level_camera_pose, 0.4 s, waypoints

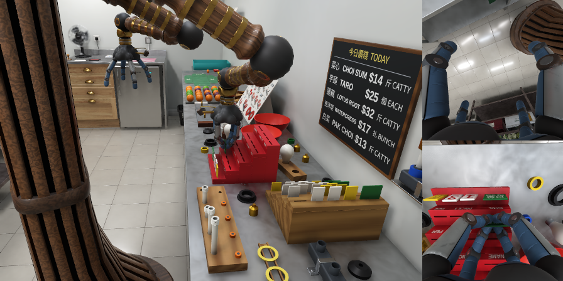R 71 510 1152, 0 100 0, 65 0 76, 5, tips 0 -12 178, 12 -1 178, -1 12 179, -13 1 179. L -414 325 1502, 0 100 0, 50 0 -87, 195, tips 0 110 179, 110 0 179, 0 -110 179, -110 0 179. Base. Camera 602, 1 39 92, 100 -2 0
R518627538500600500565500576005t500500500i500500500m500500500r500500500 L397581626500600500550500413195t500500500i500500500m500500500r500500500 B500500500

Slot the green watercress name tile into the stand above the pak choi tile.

R518628538500600500565500576007t500498500i502500500m500501500r498500500
